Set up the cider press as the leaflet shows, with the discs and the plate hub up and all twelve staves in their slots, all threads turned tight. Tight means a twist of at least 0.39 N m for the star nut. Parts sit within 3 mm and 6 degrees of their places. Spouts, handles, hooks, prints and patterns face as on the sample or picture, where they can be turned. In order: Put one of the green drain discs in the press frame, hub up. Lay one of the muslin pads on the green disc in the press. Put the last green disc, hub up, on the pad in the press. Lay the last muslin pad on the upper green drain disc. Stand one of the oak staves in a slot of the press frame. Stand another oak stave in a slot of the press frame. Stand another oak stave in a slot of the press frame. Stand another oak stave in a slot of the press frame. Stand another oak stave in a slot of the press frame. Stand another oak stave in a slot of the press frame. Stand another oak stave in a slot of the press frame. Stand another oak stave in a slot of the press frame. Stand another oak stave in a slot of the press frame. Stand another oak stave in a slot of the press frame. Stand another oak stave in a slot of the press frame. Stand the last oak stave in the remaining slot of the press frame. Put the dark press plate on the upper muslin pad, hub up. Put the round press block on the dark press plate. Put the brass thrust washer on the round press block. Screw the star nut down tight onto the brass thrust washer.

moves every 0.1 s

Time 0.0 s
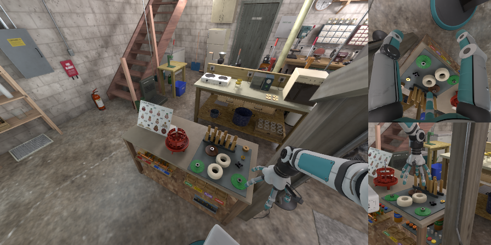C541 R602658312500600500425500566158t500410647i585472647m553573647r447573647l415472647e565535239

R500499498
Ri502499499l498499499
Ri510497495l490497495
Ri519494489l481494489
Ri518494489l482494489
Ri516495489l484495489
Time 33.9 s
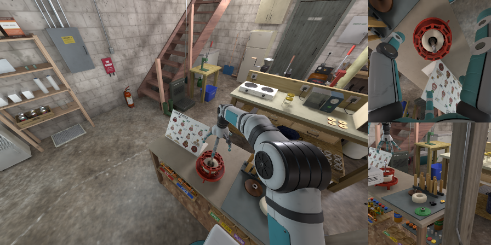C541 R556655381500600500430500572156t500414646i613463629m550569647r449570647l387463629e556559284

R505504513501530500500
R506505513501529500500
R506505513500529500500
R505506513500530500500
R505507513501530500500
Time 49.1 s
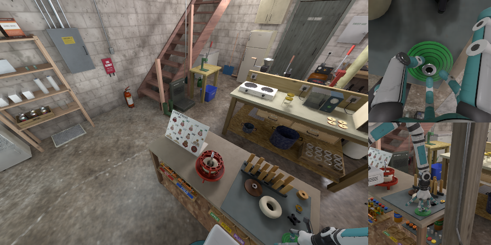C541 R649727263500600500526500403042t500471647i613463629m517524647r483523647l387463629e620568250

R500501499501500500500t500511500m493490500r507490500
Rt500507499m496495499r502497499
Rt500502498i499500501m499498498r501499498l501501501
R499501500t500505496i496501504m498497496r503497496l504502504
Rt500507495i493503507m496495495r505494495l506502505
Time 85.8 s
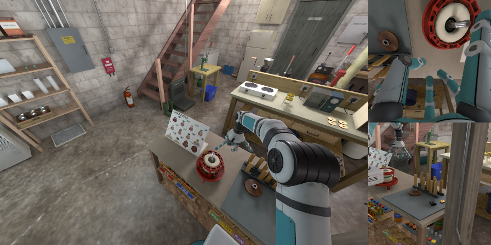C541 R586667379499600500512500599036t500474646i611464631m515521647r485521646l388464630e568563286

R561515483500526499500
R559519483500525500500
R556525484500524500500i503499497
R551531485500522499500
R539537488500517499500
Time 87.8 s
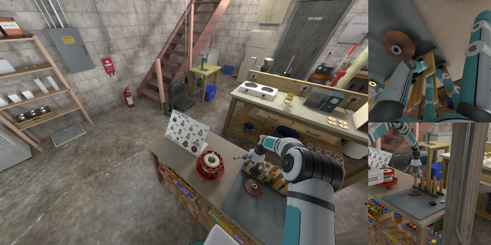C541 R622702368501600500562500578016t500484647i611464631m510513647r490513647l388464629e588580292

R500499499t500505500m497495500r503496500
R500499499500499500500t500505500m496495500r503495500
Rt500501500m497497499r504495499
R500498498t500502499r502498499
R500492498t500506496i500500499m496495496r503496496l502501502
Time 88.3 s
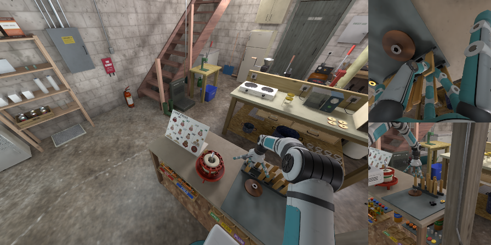C541 R622702368501600500562500579010t500486647i611464631m507510648r493510648l388464629e588580292

R500484499t500511493i497501502m495492494r505494494l506502505
R500476499t500512493i494502505m494491494r506492494
R499470498500501501500i494502505m495491494r505492495l506502505
R493459499500504501500i496501503l506502505
R485449501500507500500l506502505
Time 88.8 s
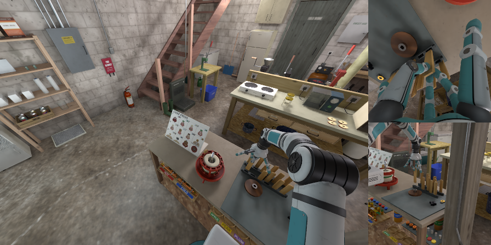C541 R620685368500600500565500576007t500488646i601467639m507509647r493510646l396466636e585572288

R473446504500512500500i498500501l506502504
R463448505500517500500l506502504
R457453506500521500500l507502504
R453456507500523500500m496491495l507502504
R450460508500524501500i503499498l507502504
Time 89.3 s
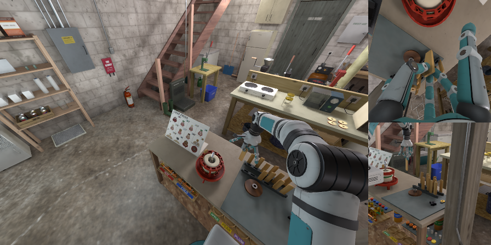C541 R599659372501600500587499549007t500488646i596468642m507509647r493510646l405469642e574559281

R448462508500525501500l506502503
R447465508500526500500
R446466508500526500500
R444469508500526501500
R443472509500527501500
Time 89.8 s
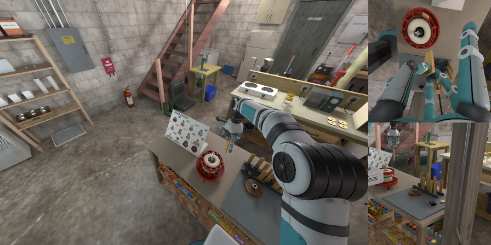C541 R569642378501600500600499502008t500488646i598468642m507509647r493510646l410471644e562554278

R442480509500528501500
R442489509500528500500
R448502507500525500500
R457514506500521500500
R469530504501516501500
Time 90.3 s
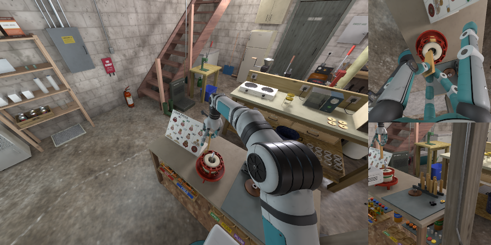C541 R542642383501600500591499458008t500488646i598468641m507509647r493510646l410471644e551558283

R478541502501511501500r503492496l501500501
R488541500500507501500
R495535499500503500500
R499523499
R500513498
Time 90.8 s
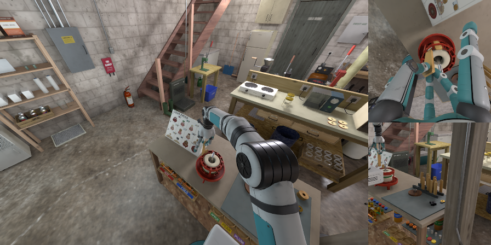C541 R537661384501600500587499450008t500488646i598468641m507509647r493509646l411471645e548564287

hold
hold
hold
R501502500
R502506500m497490495
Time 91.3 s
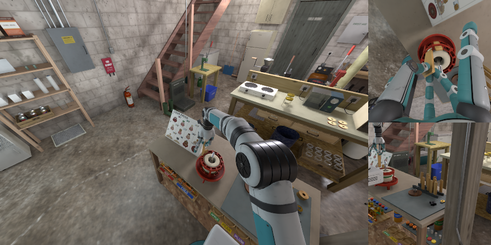C541 R537662384500600500587500450008t500488646i598468641m507509647r493509646l411471645e548564288

R501508500
R500509499
R500516498
R501523498
R501529498
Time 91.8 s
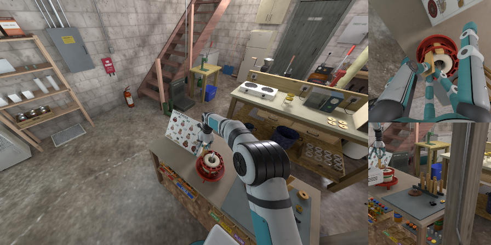C541 R537672384500600500587499450008t500488646i598468641m507509647r493509646l411471645e548568291

R500532499
R500532498
R500528498
R500521498
R500516499
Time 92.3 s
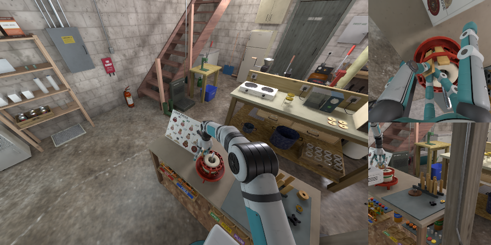C541 R537687384501600500587499450008t500488646i598468641m507509647r493509646l411471645e547574295

R500512499
R500510498
R500507499
hold
R500498499
hold
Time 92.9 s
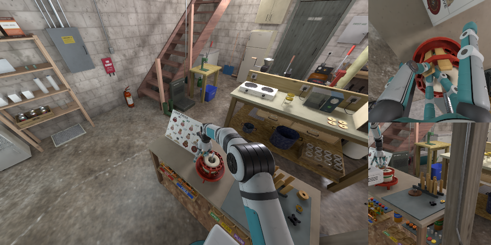C541 R538692384501600500587499450008t500488646i597468642m507509647r493510647l411471645e547577297

hold
Rt500506497i501500499m499495497r501496498
Rt500499500i501500500m500499500r500499500
Rm500501500r500501500
R500497499m501500500
R500494499t500499499m501500499r499501499
R500489498i499500501m501500499
R500484498t500495500i500500501m503504499r497504499l498500499
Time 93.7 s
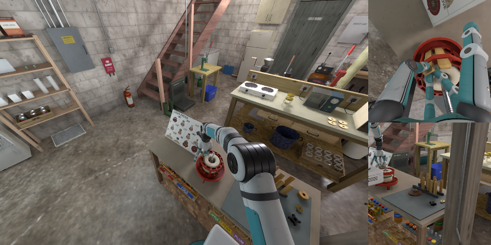C541 R538689384500600500587500450012t500486646i598468641m508512647r492512647l411471645e547576296

R501478498t500492501i507498495m507508499r495507500l488496493
R504465497500499500500t500489501m508510500r493509501l484495490
R510454494500497500500i512496491m506507500l483494488
R521457490500494500500r497504500l488496491
R532468487500490500500l491497493
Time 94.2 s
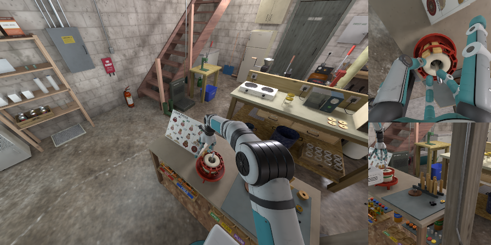C541 R542671382500600500589500455035t500474647i607465634m515520646r485520647l393465634e550566289

R544483483500486500500i505498495
R554494479500482500500l497499497
R560501476499481500500i503499497
R561504476500481500500
R561506476500480500500l497499497
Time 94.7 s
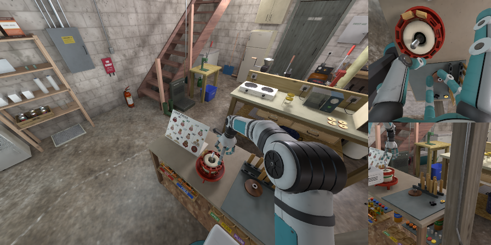C541 R571668372500600501599500485036t500474647i612463629m516521646r485521646l390464632e562557282

R561506476500480499500
R561506476500480499500
R561506475500480500500
R561506476500480500500
R561506476500480499500
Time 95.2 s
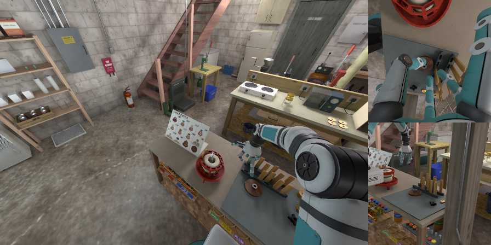C541 R604672359499600501597501522036t500474647i613463629m516521646r485521646l388464630e575556277

R561507476500480499500
R561509476499480499500
R561511476499480499500
R560513476500481500500
R559516477500481500500
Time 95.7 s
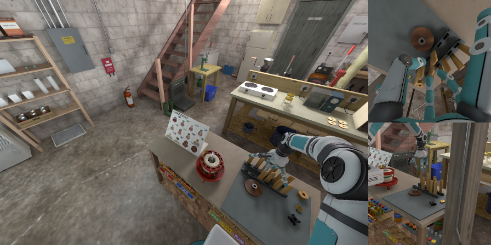C541 R637678347499600500583500556036t500474647i613463629m516521646r485521646l388464630e590560274

R557519478500481499500
R550524480500484499500
R539527484500487499500
R523525490501492499500
R510520495
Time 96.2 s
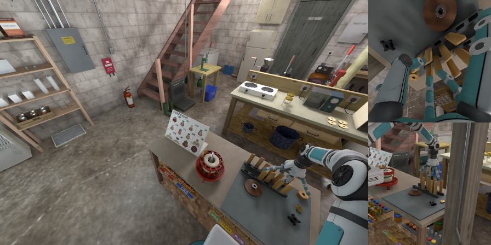C541 R660691338500600500565500576036t500474647i613463629m516521646r485521646l388464630e603571275

R502510498
R500502499500500500500
hold
hold
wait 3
R499500499
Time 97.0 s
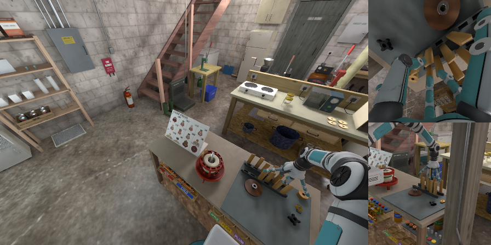C541 R661694338500600500565500576036t500474647i613463629m516521646r485521646l388464630e605573275

hold
hold
hold
R499504497t500504500m498498500r502498500l499500499
R497509496t500506500m497497500r503496500
R497514497
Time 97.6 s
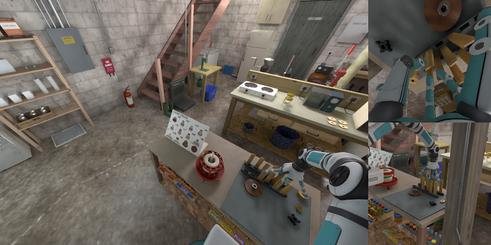C541 R660696337500600500565500576032t500477647i613463629m515520646r486519646l389464631e605573276

R499515498t500506500m497496500r503496500
R500512498t500506500m497496500r503496500
R500506499t500506500r503496500
R500502499t500506500m497496500r503496500
R500500499t500506500m497496500r503496500
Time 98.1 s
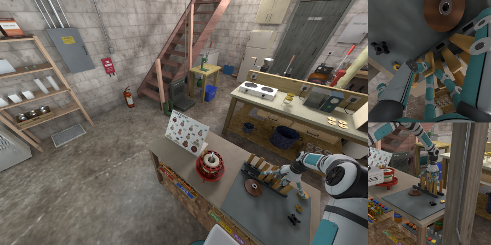C541 R660702337500600500565500576016t500487647i613463629m510514647r491513647l389464631e606576277

Rt500506500m497496500r503496500
Rt500506500m497496500r503495500
Rt500503498m499498499r501498499
R500499498t500507495i498501503m497495496r503495496l499500499
R500493498t500511492i495502505m495492494r505492493l503501502
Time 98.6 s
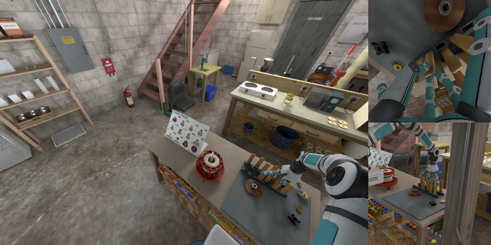C541 R660702337500600500565500576010t500490647i613463629m508512646r492512647l390465632e606576277

R500484499t500512493i494502505r506491494l506502505
R500476499i492503507l506502505
R499470499i493502505r505492495l504501503
R497457500500499500500i496501503r504491495l502501502
R494445501
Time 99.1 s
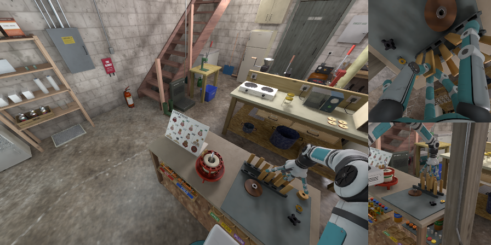C541 R659685337500600501564500577009t500490647i599468640m508512646r493512646l399468640e602568273

R487438505499497500500i501500500l501500500
R478439510499496500500
R467447517500494500500l502500501
R457457521500492500500i499500500l505501503
R449468524500491501500i497501501l506502503
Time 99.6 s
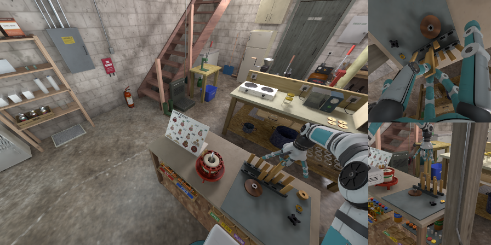C541 R645659345501600500557499582009t500490647i600468640m508512646r493511646l402468641e590555269

R445478526500490501500i497501502m496492496l504502503
R443488528500489500500i495502503l503501502
R442493529500489500500i494502503l503501501
R441496529500489501500i497501502l501500500
R441496528500489501500i497501501
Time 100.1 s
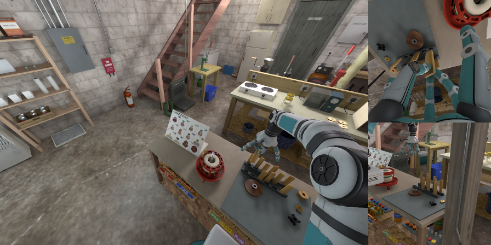C541 R614652361500600500539500592009t500490647i593470644m508512646r492511646l408470644e577553273

R442496528500489500500i497501501l502501501
R442496529501489500500i498501501
R441498529501489501500i498501501
R441499528500489501500
R441500528500489501500
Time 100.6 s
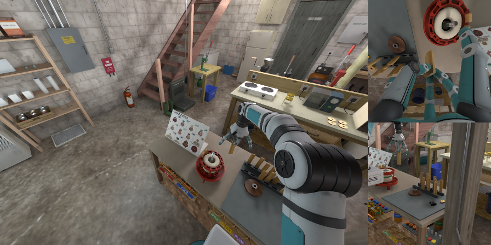C541 R579651379500600499517501599009t500490647i590471645m508512646r492511646l410471645e566558281

R442503528501489501500
R445507527501490500500
R450511524500491500500
R463516517500493501500
R478519510501496501500
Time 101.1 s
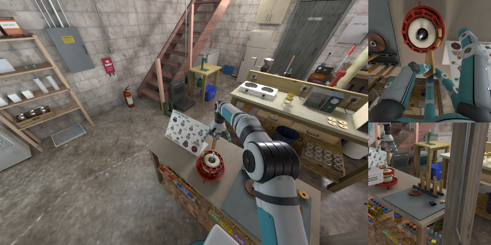C541 R554658392500600499501501600009t500490647i590471645m508512646r492511646l410471645e556569292

R491515503501498500500
R497509499
R500504498
hold
Rm497492495r503490495l501500500
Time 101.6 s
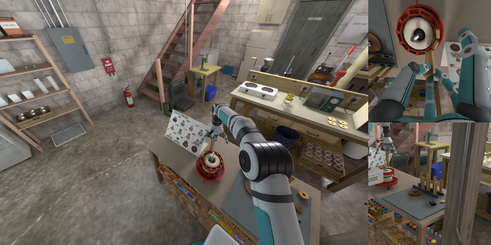C541 R552662393500600500500500600009t500490647i590471645m508512646r492511646l410471645e554572294

hold
hold
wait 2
R501498498
hold
hold
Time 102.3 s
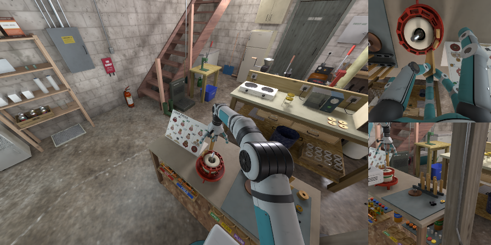C541 R553662393500600500500500600009t500490647i590471645m508512646r492511646l411471645e554572294

hold
R500504497
R500509497499500500500
R500510498
R500510499
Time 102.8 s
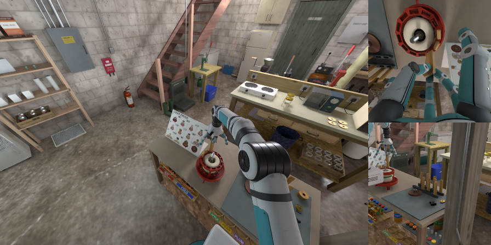C541 R553665393500600499500501600009t500490647i590471645m508512646r492511646l411471645e554573295

R500516498t500511493m498492496
R500523498
R500528499
R500532500
R500532499
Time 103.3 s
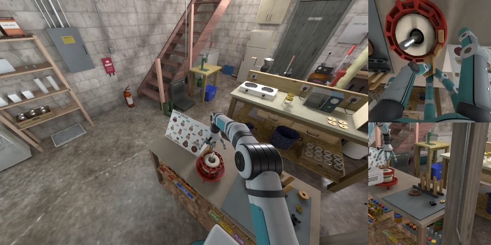C541 R553680393500600498500502600009t500490647i590471645m508511646r492511646l411471645e554579298

R500529499
R500521499
R500515498
R500512498
R500511499
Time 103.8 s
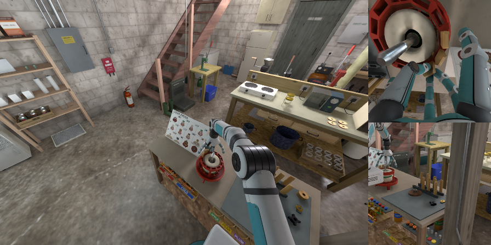C541 R552691393500600499500501600009t500490647i590471645m508511646r492511646l411471645e554584301

R500506499
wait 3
Rm498494497r502491495
hold
hold
Rt500506497m499497499r501496498
Rt500499500m500499500r500500501
Rm500501500r500501500
R500499499m501501500r499500500
R500494498t500500499r499501499
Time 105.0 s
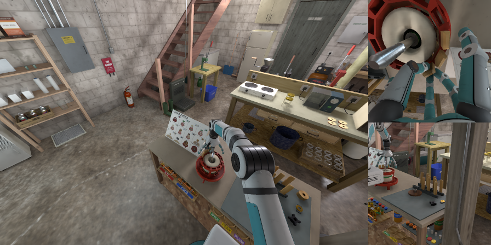C541 R552692393500600499500501600012t500487647i590471645m509512646r492512646l411471645e554585301

R500487498t500499500m501501500
R500480498t500495500i502499499m503504500r496504500l498499499
R501474498t500489499i512496493m505507500r494507500l488496494
R505466496t500488500i513496492m507510501r493509501l487496492
R512460494500501500500t500491500i513496492r495506501l487496492
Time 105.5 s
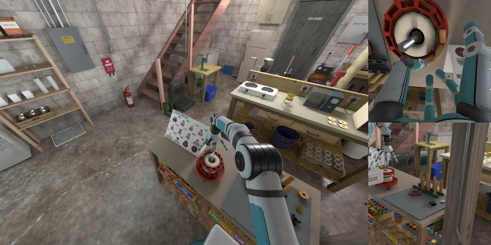C541 R554679392500600499500501600032t500476647i600468639m514519646r486519646l401468640e555579298

R524462489500503500500t500496500i512496491m503504501l488496491
R535469484500504500500i510496492m500501500r499501500l490497492
R545480479500505500500i508497493m499499500l492497493
R552488476500506500500
R555496475500506500500
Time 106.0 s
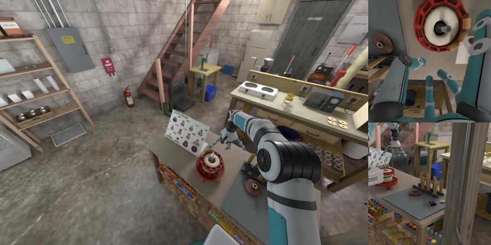C541 R576667383500600500509500600036t500474646i612464630m515521647r485521646l388464630e563567290

R556501475500506500500
R556505476500506500500l499500499
R555507476500506500500
R555509475500506499500
R555511475500506499500
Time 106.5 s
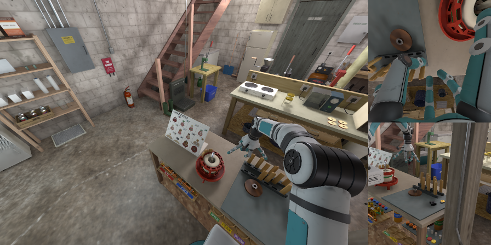C541 R606671370500600500520500598036t500474646i612463629m515521647r484521646l387463629e576563284

R555513476500506500500
R554514476500506500500
R554514476500506499500
R554516475500506499500
R553519476500506500500
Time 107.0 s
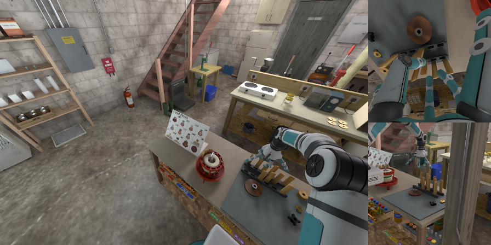C541 R635680357500600500531500595036t500474646i612463629m515521647r484521646l387463629e589566281

R550521477500505500500
R543524481501504499500
R534525485501504499500
R520521490
R508516495
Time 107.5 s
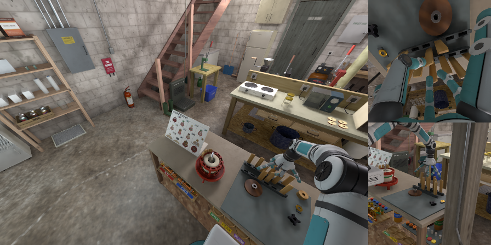C541 R653693350500600500537500593036t500474646i612463629m515521647r484521646l387463629e600575281

R502508498
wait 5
R500499499
hold
hold
R500505499t500501500m499498500r501499500
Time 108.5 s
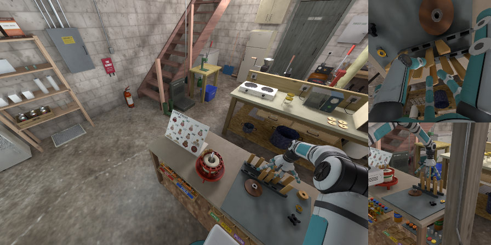C541 R653694350500600500537500593036t500474646i612463629m515521647r484521646l387463629e601576281

R500510499500499500500t500505500m497496500r503496500
R500514499m497496500
R500515499500499500500t500505500m497496500r503496500
R500512499t500505500m497496500r503496500
R500506499t500505500m497496500r503496500
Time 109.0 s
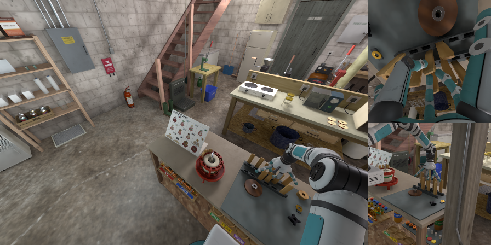C541 R653701350500600500536500593024t500480646i612463629m512516647r488516647l387463629e603581283

R500502498t500505500m497495500r503496500
R500501498t500505500m496495500r503496500
Rt500505500m496495500r503496500
Rt500505500m496495499r504496500
Rt500503500m496495499r504496500
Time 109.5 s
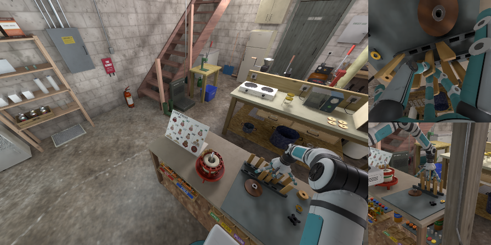C541 R653702350500600500536500593011t500487647i612463629m508511648r492511647l387463629e603581283

R500497499t500502499m498497499r501498499
R500491499t500506496i499501502m496495496r502496496l502501502
R500484498t500510494i495502505m495492494r504493495l504501504
R500477498t500512493i494502505m494491493r506492494l506502505
R500470498i492502506l506502505
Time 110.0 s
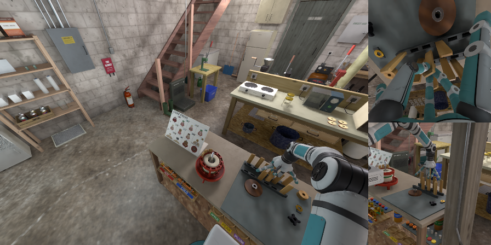C541 R653696350500600500536500593008t500488647i609465633m506509647r493510646l390464632e602578282

R499458499i493502505l506502505
R497445499i496501503l506502505
R493437500500502500500i499500501l506502504
R487437501500504500500l506502504
R479441503500506501500i501500499r505493496l506502504
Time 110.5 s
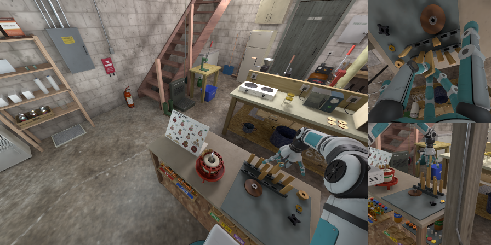C541 R650668351500600500539499592008t500488646i599467640m506509647r493510646l400467639e595564275

R470448505499509501500l507502504
R460461507499512500500
R452474509500514500500i498501501l507502504
R445481510500516500500i496501502m495491495r504492495l506502503
R441484511500517501500
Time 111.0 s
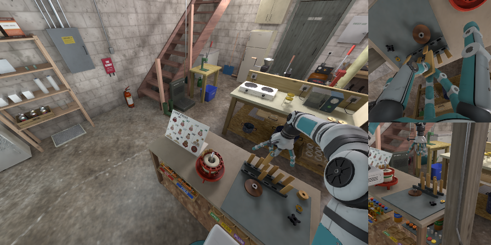C541 R628649356500600500559500581008t500488646i597468641m506509647r493510646l408470644e582553270

R438485511500518501500i496501502
R438486511500518500500i496501502
R438485511500518500500i496502502
R438485511500518501500
R438485510500518501500i497501502m496491494
